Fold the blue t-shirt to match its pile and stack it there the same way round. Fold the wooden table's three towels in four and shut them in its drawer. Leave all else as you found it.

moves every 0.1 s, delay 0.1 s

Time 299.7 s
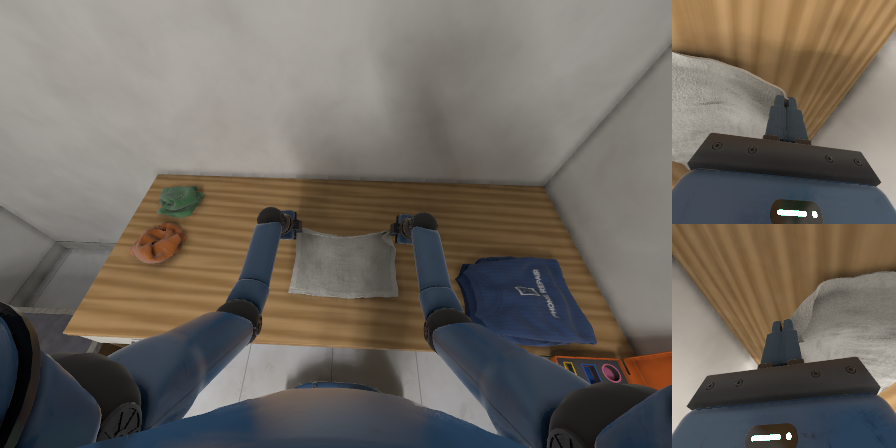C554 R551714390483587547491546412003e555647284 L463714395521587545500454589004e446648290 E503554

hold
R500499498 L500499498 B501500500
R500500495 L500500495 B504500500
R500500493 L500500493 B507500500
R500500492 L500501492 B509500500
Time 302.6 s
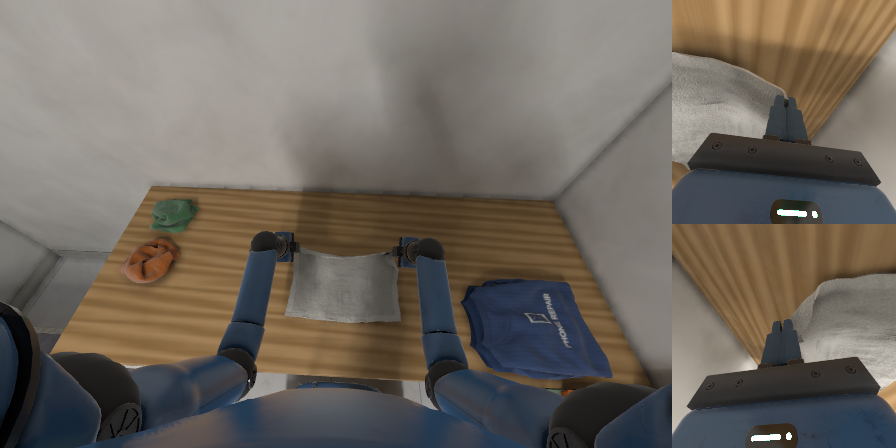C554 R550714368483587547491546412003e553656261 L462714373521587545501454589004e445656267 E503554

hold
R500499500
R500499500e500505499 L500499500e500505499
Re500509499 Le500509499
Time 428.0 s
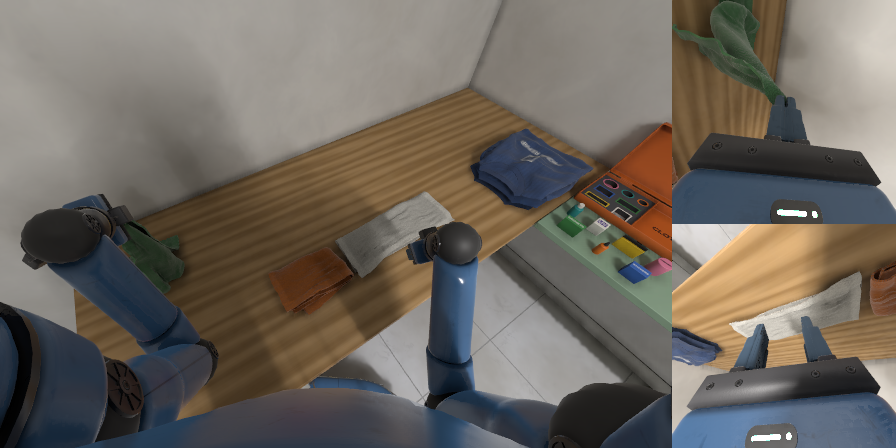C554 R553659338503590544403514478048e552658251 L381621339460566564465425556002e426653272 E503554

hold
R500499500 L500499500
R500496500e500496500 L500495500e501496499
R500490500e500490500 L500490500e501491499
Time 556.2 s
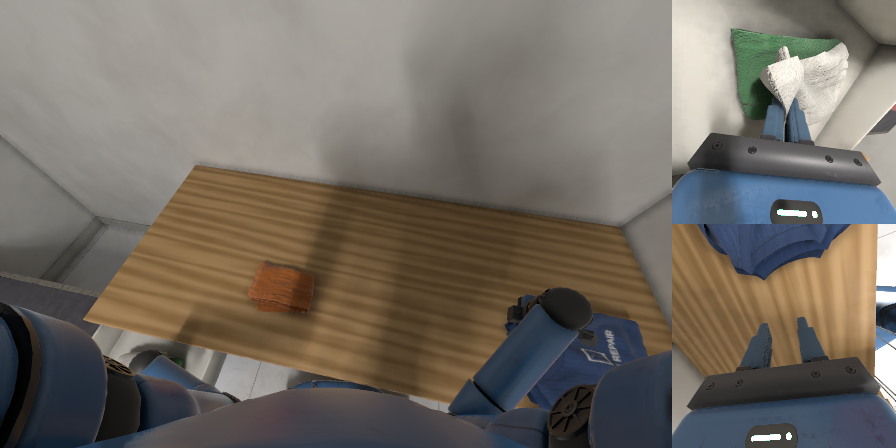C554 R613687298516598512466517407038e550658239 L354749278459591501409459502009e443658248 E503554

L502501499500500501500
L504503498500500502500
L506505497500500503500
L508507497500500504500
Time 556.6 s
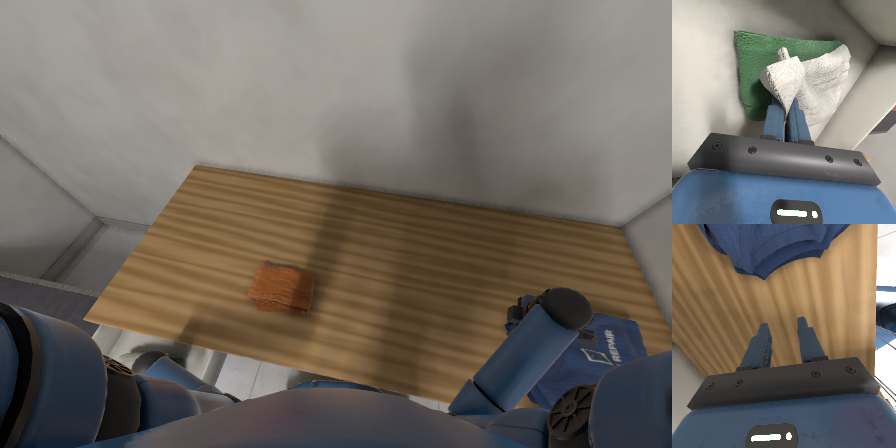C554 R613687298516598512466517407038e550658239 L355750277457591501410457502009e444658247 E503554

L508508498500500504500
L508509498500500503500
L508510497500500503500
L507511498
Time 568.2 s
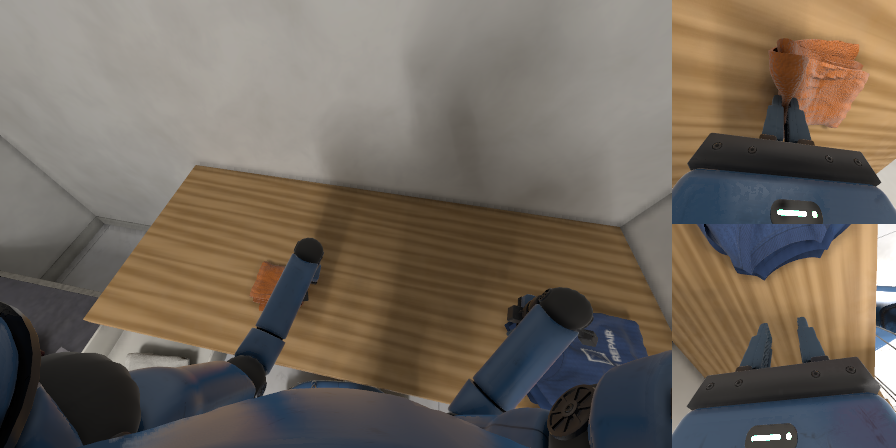C554 R613687298516598512466517407038e550658239 L468715341479598504403479515009e451656264 E503554

L499495500500500499500
hold
hold
hold
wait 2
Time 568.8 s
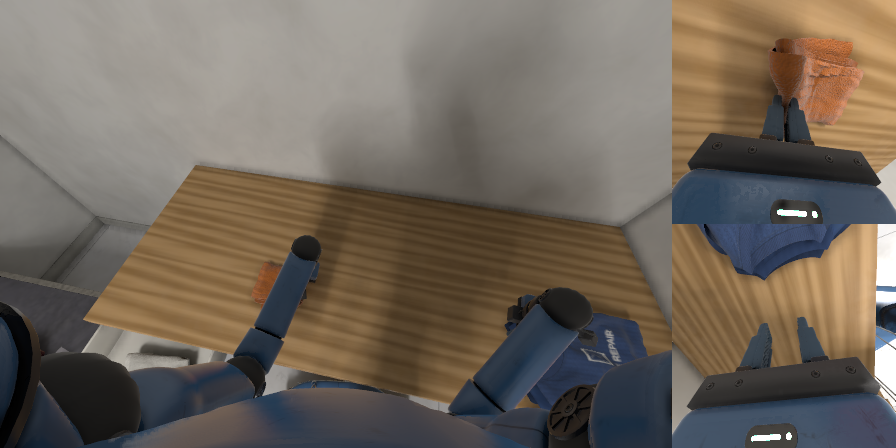C554 R613687298516598512466517407038e550658239 L467714341480598503403480515009e450656264 E503554

L498494501499500499500
L495488502499500498500
L491482503500500497500
L489478504500500496500
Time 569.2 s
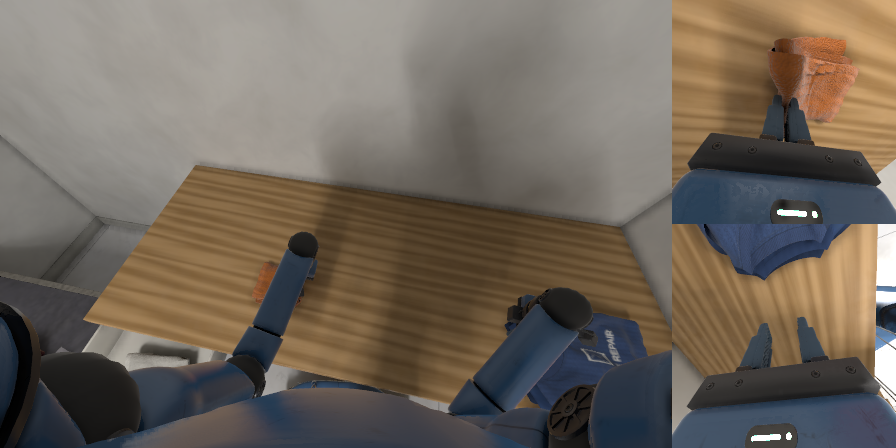C554 R613687298516598512466517407038e550658239 L466710341482598503403482515009e450656264 E503554

L487474505499500495500
L485473507500500496500
L484473508501500496500
L483473508502500495500
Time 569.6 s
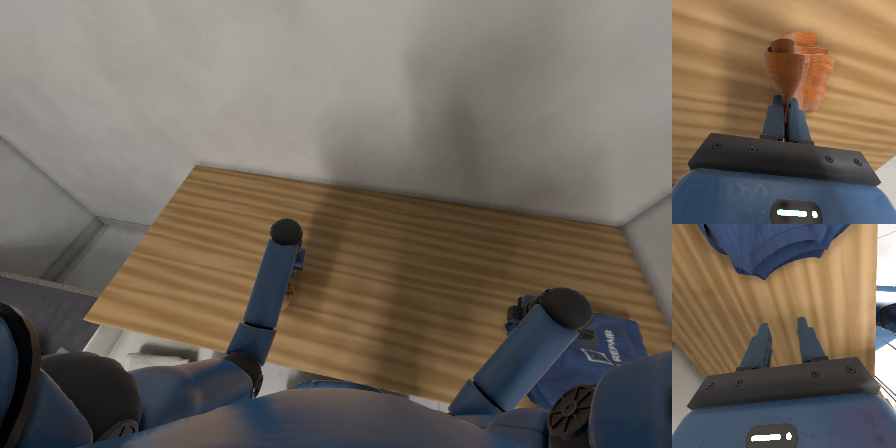C554 R613687298516598512466517407038e550658239 L460699344488599503402488515009e449656265 E503554

L482474508504500495500
L481476508505500496500
L479478509505501497500
L477479509505501498500
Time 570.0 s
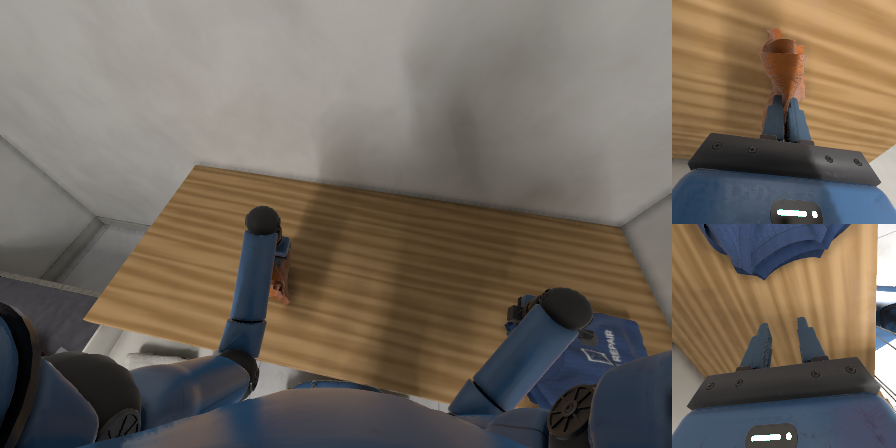C554 R613687298516598512466517407038e550658239 L451688348495599509401494515009e446656267 E503554

L475481508505500499500
L473484508505500500500
L471487508504500500500
L470491507
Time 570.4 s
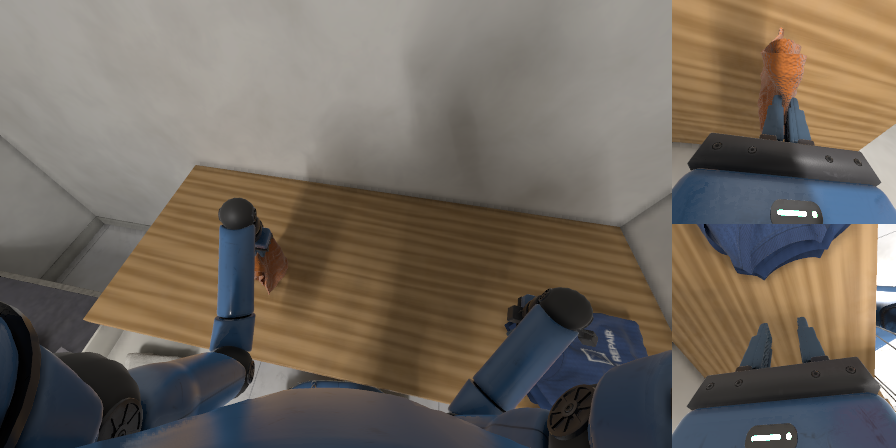C554 R613687298516598512466517407038e550658239 L440680351496599516401494516009e444656269 E503554

L470494506
L469496504500500501500
L468498502
L468498500501499502500
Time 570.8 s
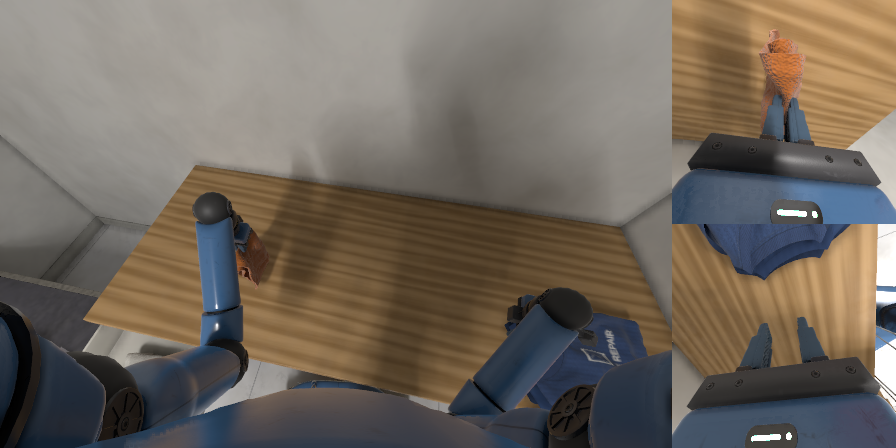C554 R613687298516598512466517407038e550658239 L426678354496598517401493516009e441655272 E503554

L469498499500499502500
L472499498500500502500
L477499497500500502500
L483499498
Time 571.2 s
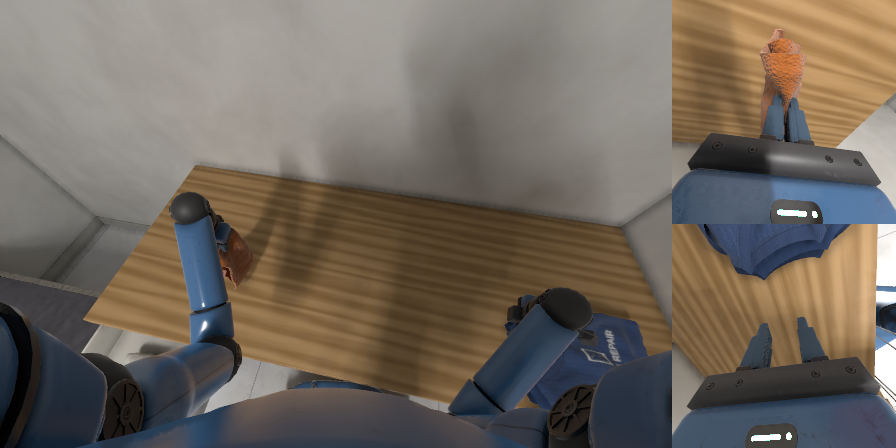C554 R613687298516598512466517407038e550658239 L413677353493598518402490515009e437654273 E503554

L491499499499500501500
hold
hold
hold
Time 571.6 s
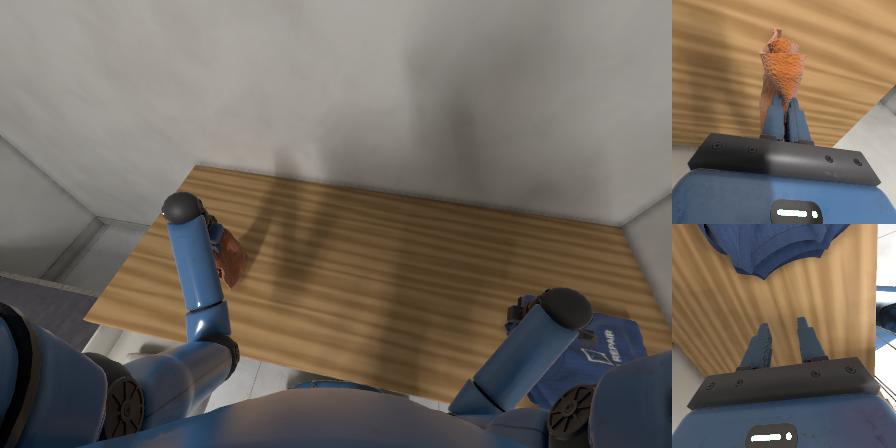C554 R613687298516598512466517407038e550658239 L410677353492598517402489515009e436654274 E503554

hold
hold
hold
hold
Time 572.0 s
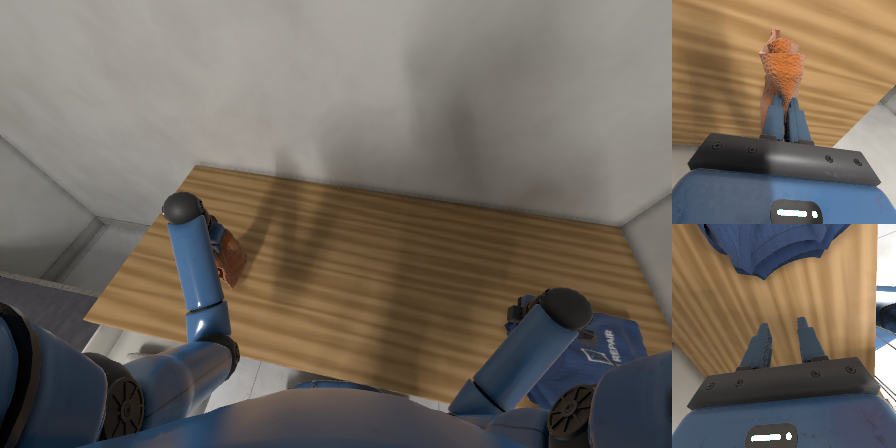C554 R613687298516598512466517407038e550658239 L410677353492598517402489515009e436654274 E503554

hold
hold
hold
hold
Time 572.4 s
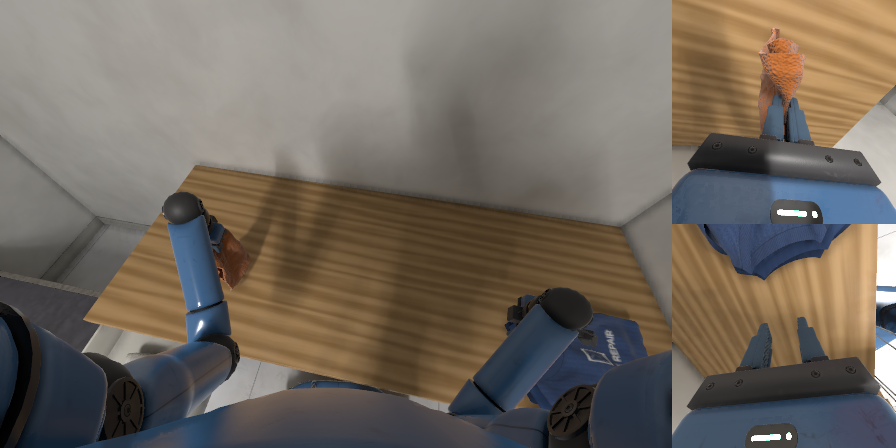C554 R613687298516598512466517407038e550658239 L410677353492598517402489515009e436654274 E503554

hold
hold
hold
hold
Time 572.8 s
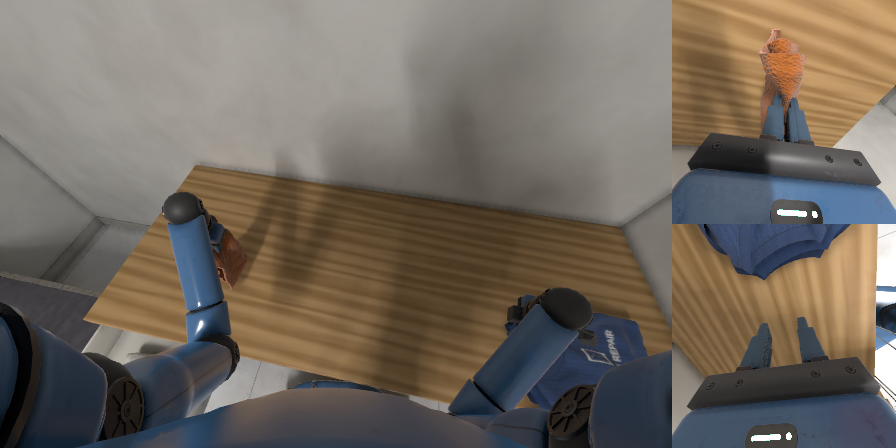C554 R613687298516598512466517407038e550658239 L410677353492598517402489515009e436654274 E503554

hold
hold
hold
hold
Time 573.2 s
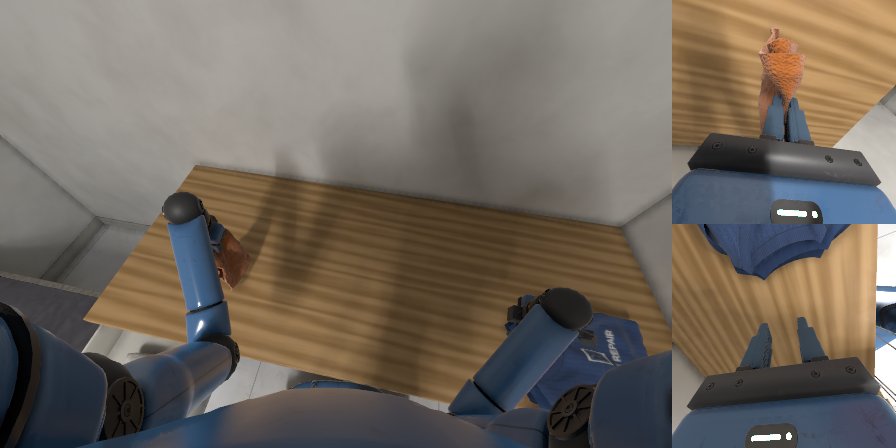C554 R613687298516598512466517407038e550658239 L410677353492598517402489515009e436654274 E503554

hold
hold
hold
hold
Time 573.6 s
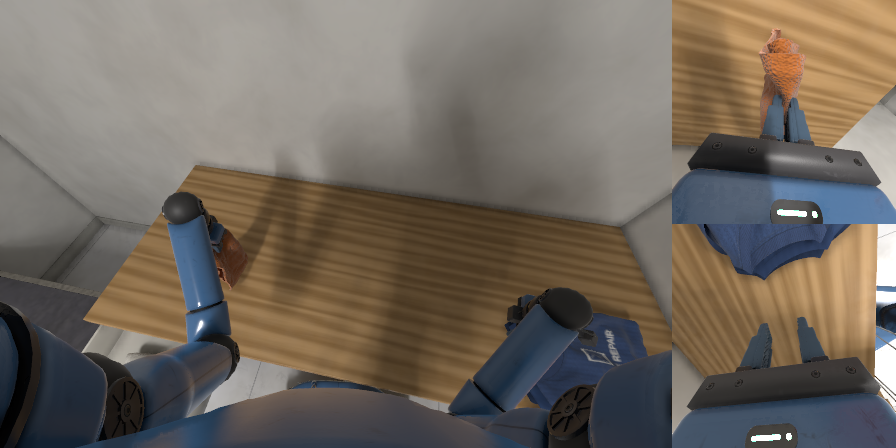C554 R613687298516598512466517407038e550658239 L410677353492598517402489515009e436654274 E503554

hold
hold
L499500500501499500500
L496500500501496499500
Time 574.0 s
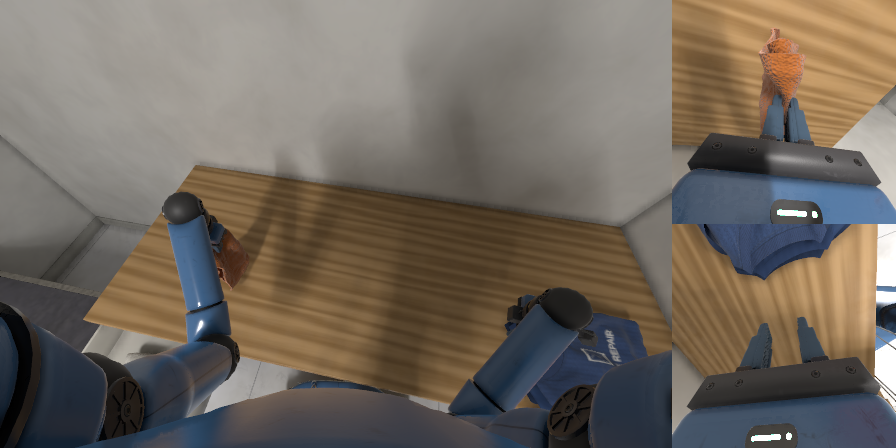C554 R613687298516598512466517407038e550658239 L410677353492598517402489515009e436654274 E503554

L492499499501493499500
L487499498501489498500
L483499498501486498500
L481499498501484497500
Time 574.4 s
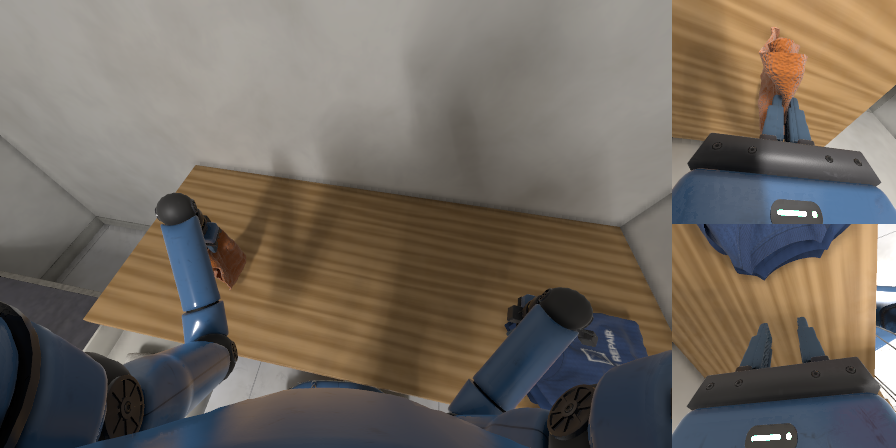C554 R613687298516598512466517407038e550658239 L406677353492598517400491502009e435654274 E503554

L479499496501482497500
L479499495501482497500
L479499495501482498500
L479499495501482498500
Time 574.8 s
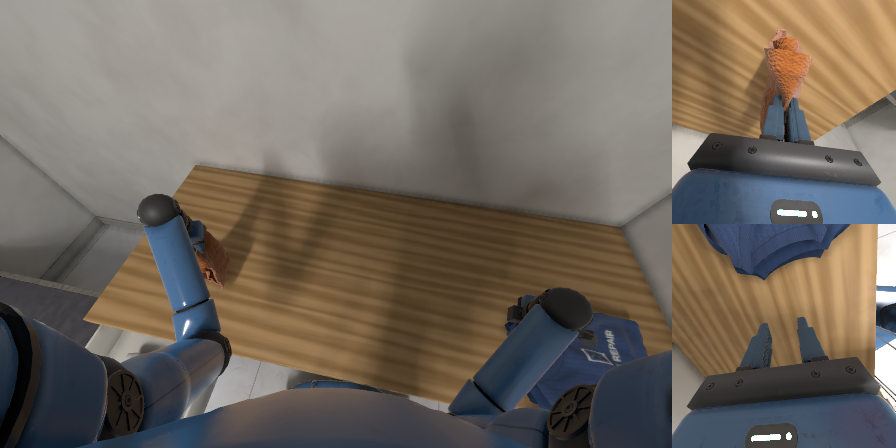C554 R613687298516598512466517407038e550658239 L397677351492598517403496477009e432653275 E503554

L479499495501482497500
L480499494501482497500
L479499493500482498500
L479499493500482498500
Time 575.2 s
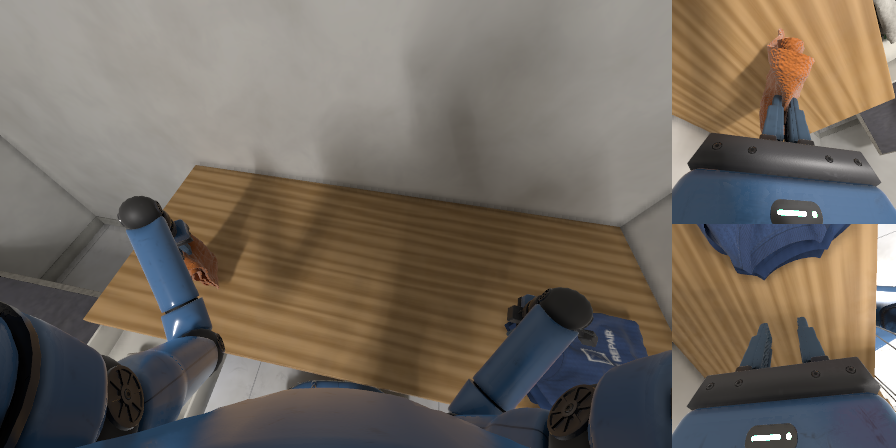C554 R613687298516598512466517407038e550658239 L387677349492598515413500451009e428652276 E503554

L479499492501482498500
L478500491500482499500
L478500490500482499500
L478499489500481499500
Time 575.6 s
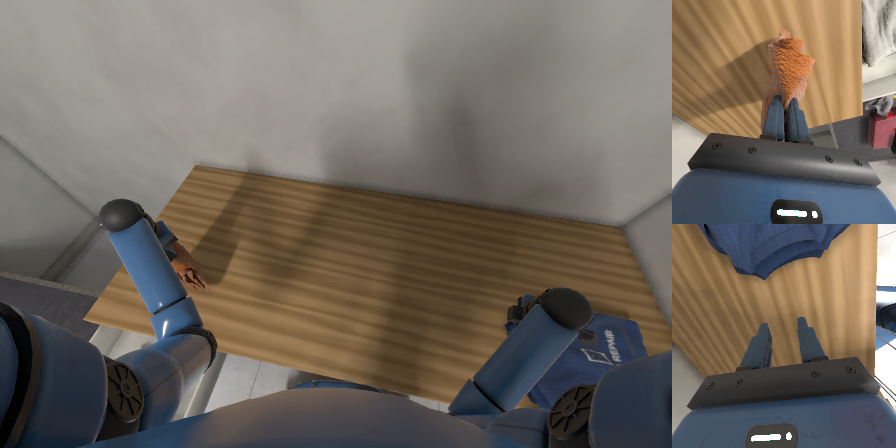C554 R613687298516598512466517407038e550658239 L378677345490599513429502430009e425651277 E503554

L478499489500481499500
L478499488500482499500
L479500487500482499500
L479500487500482499500
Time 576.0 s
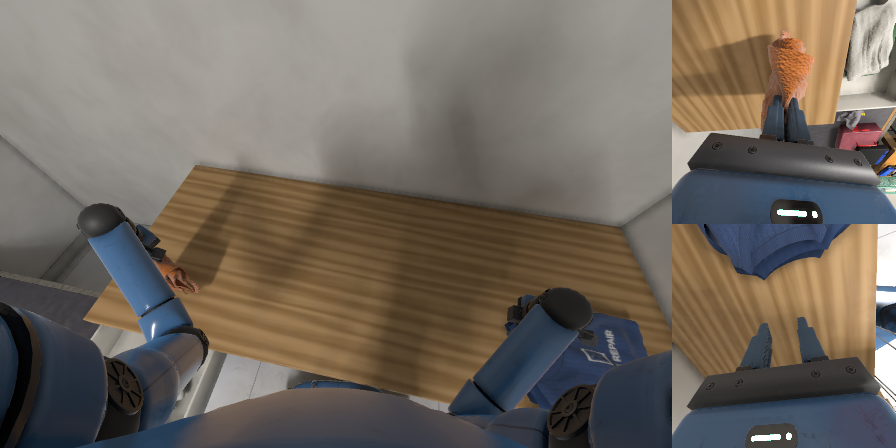C554 R613687298516598512466517407038e550658239 L368677340489599511451504413009e421650277 E503554

L479499487500482500500
L480499487501482500500
L481499486501482499500
L482499486500482499500
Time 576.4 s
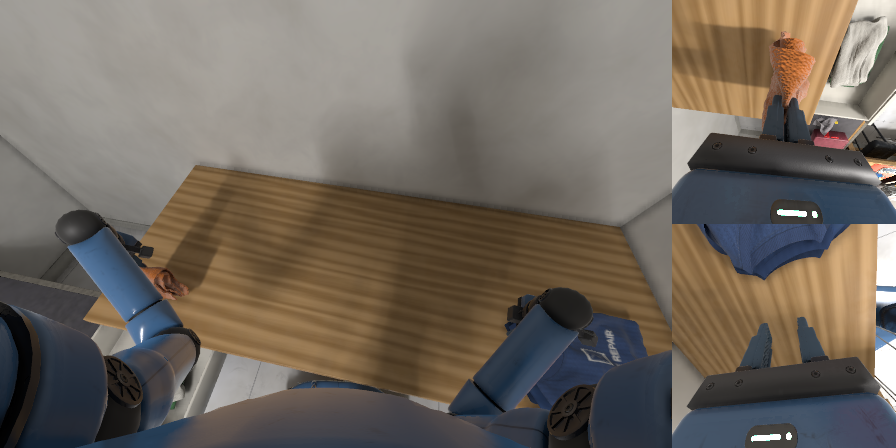C554 R613687298516598512466517407038e550658239 L359677334488599508476505403009e417649276 E503554

L481500485500482499500
L481500484500481499500
L481499484500481499500
L482500483501482499500
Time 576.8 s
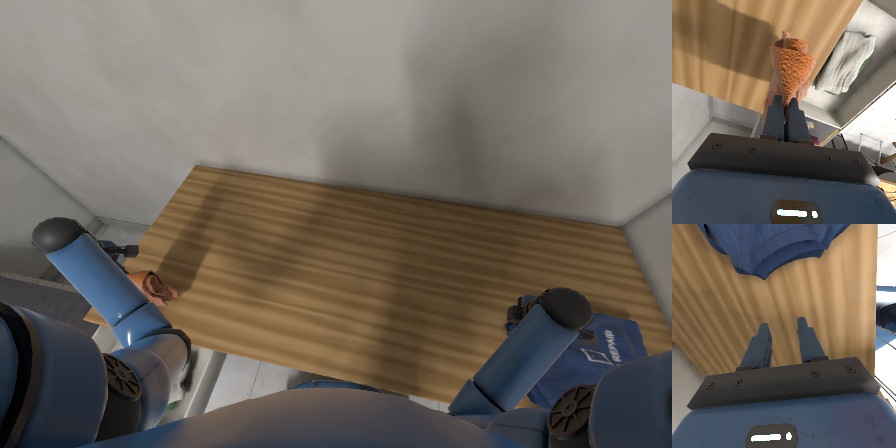C554 R613687298516598512466517407038e550658239 L350677328488599505503505400009e413648275 E503554

L483501482501482500500
L483500482501482500500
L483499482501482499500
L484500481501482499500
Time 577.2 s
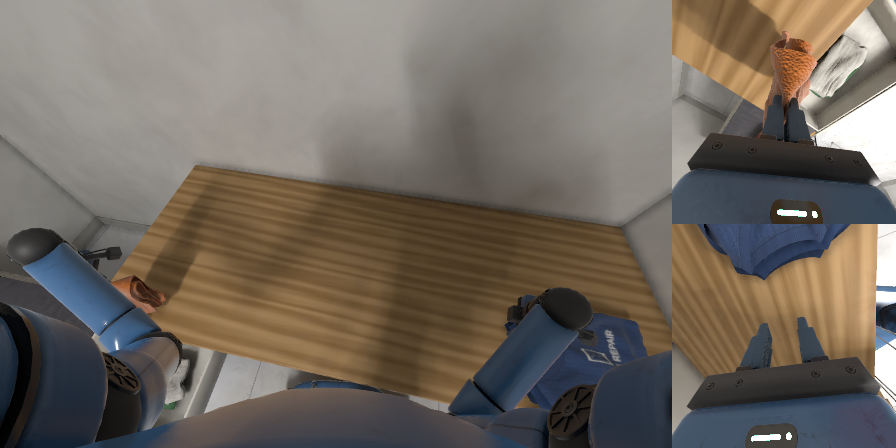C554 R613687298516598512466517407038e550658239 L343677320488599503530507405009e410647274 E503554

L484500480501482500500
L485500480502481500500
L485500479502481500500
L485500477502482501500
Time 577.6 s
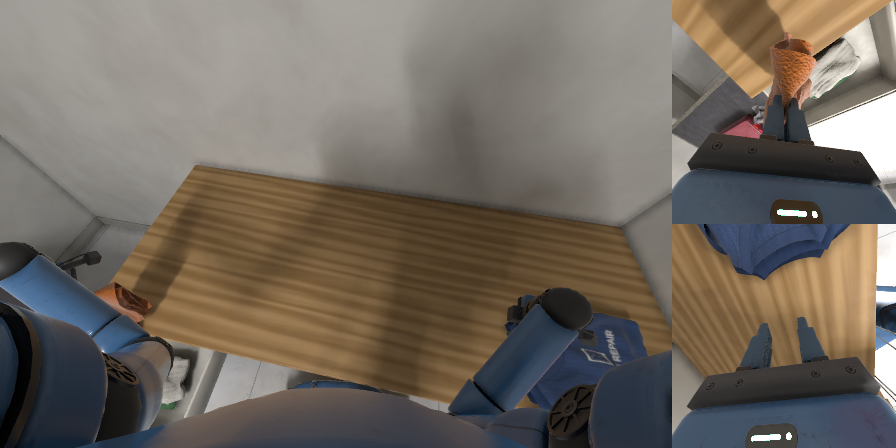C554 R613687298516598512466517407038e550658239 L336677311488599503555509417009e407647271 E503554

L486500476502482501500
L486501476503481501500
L486501475503481501500
L487501474503482500500
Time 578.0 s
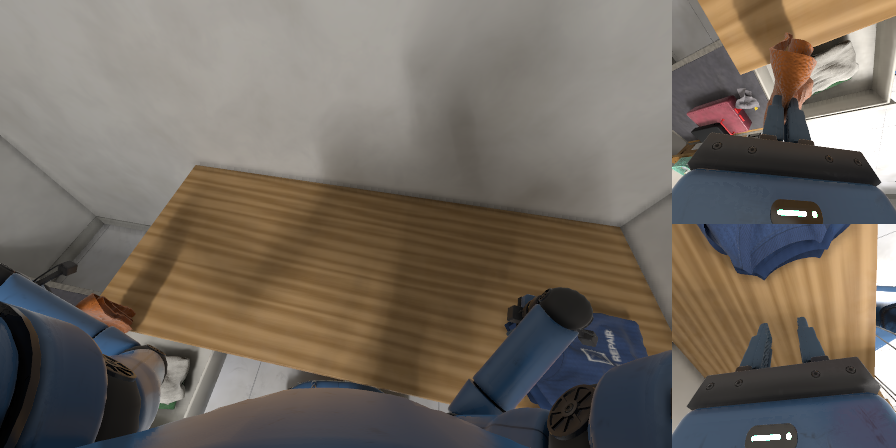C554 R613687298516598512466517407038e550658239 L329678301486599503575512435009e405647267 E503554

L487501474502483500500
L487502472502483501500
L487505470502484501500
L487510468501484501500
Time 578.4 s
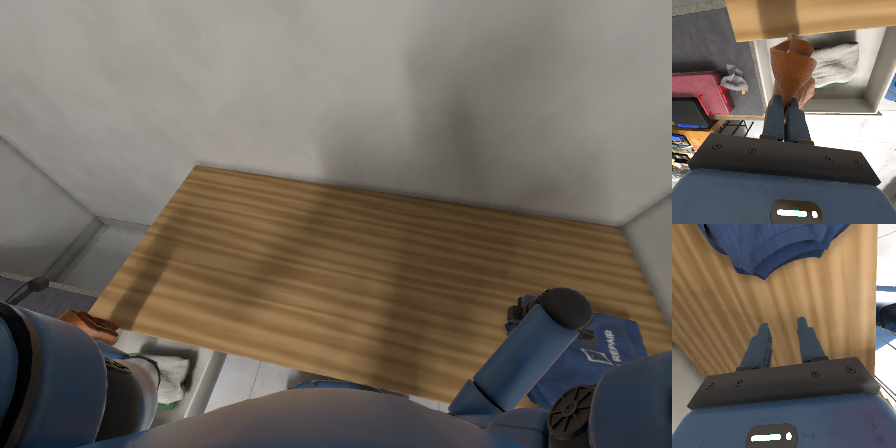C554 R613687298516598512466517407038e550658239 L323679289485599503589515457009e403647263 E503554

L488514468501485501500
L491518478501488501500
L496522489501492501500
L499525496500494501500
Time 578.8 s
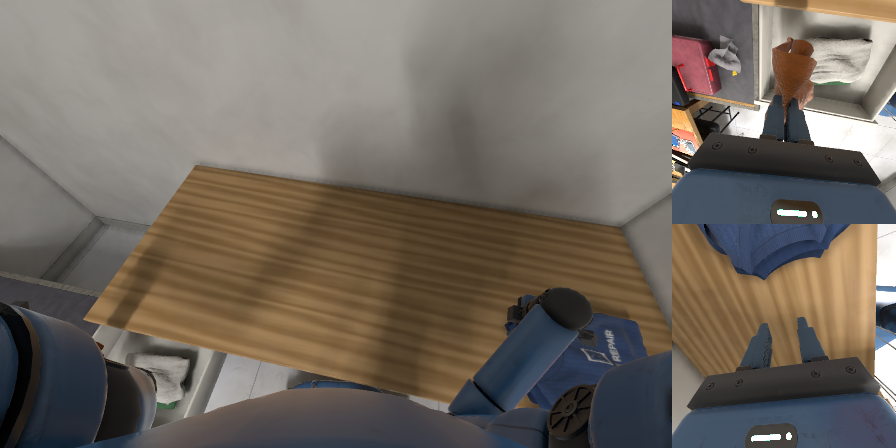C554 R613687298516598512466517407038e550658240 L319686278484599502596516475009e403648258 E503554

L500527500500496501500
L500524501500498501500
L500519500
L500510500501499500500
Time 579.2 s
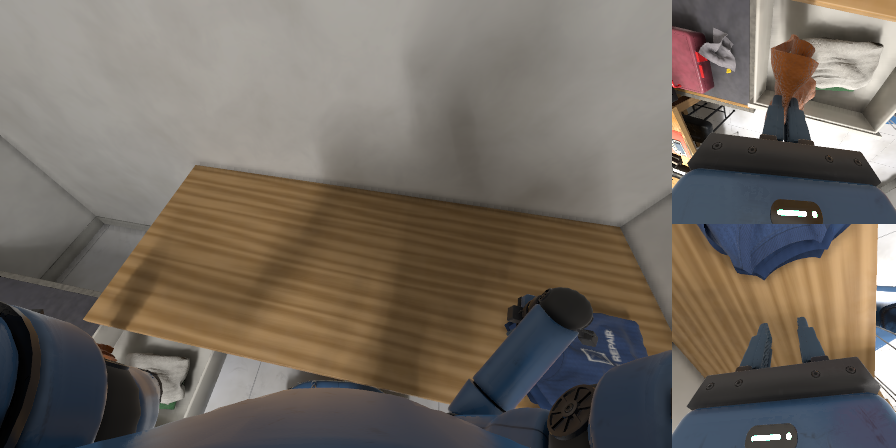C554 R613687298516598512466517407038e550658239 L318698277483599501596517480009e405649257 E503554

L500503500
hold
hold
L501499500
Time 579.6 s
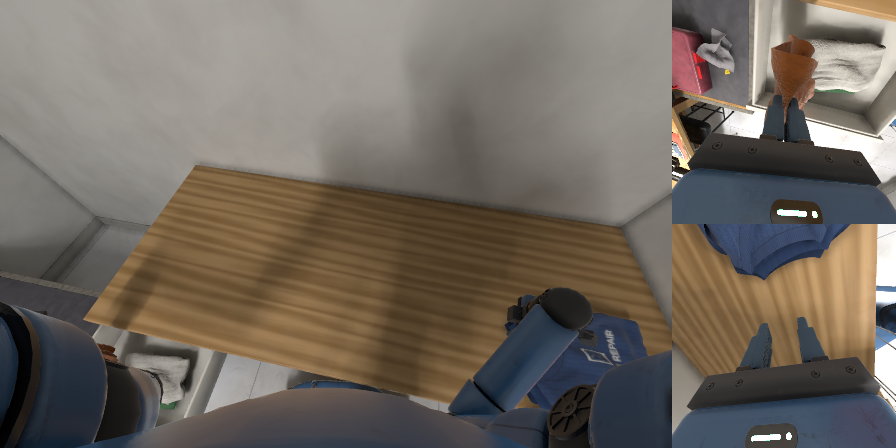C554 R613687298516598512466517407038e550658239 L318699277483599501597517480009e406649257 E503554

hold
hold
hold
hold
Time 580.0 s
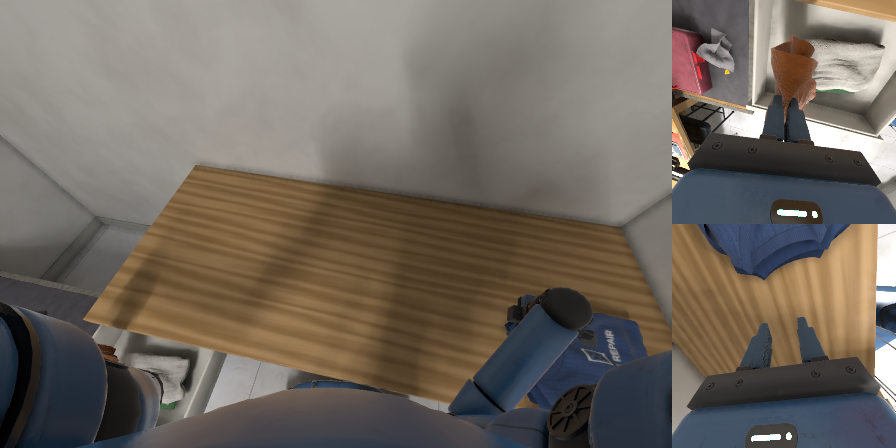C554 R613687298516598512466517407038e550658239 L319699277483599501597517480009e406649257 E503554

hold
hold
hold
hold
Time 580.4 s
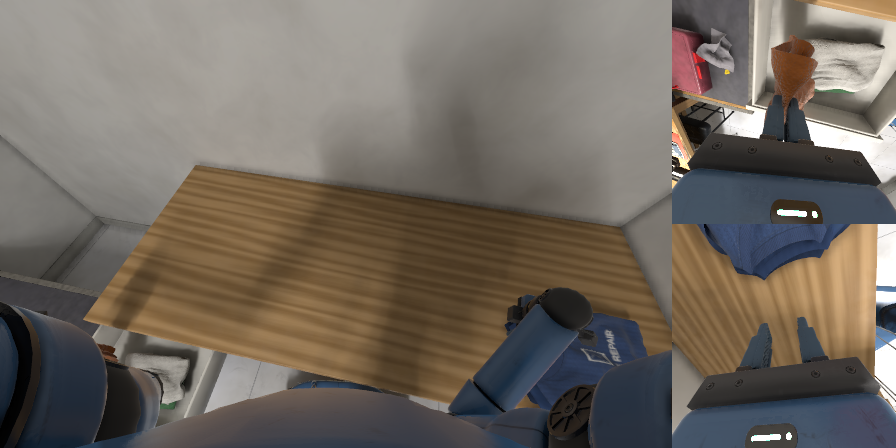C554 R613687298516598512466517407038e550658239 L319699277483599501597517480009e406649257 E503554

hold
hold
hold
hold
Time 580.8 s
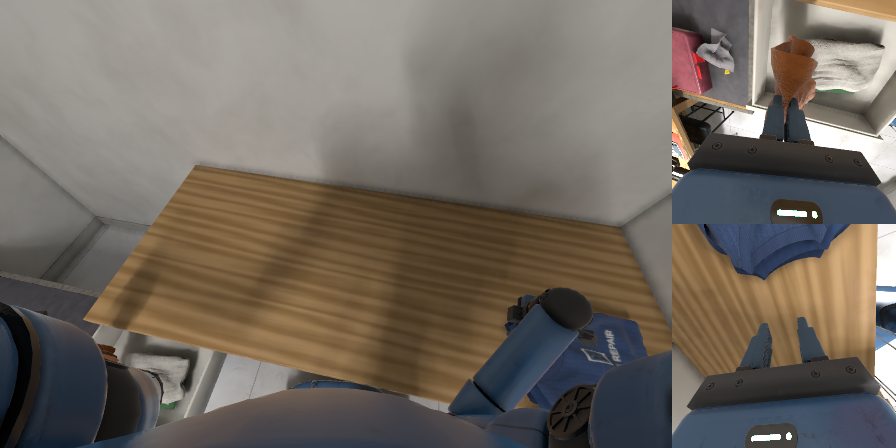C554 R613687298516598512466517407038e550658239 L319699277483599501597517480009e406649257 E503554

hold
hold
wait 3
L499500500
L494502501
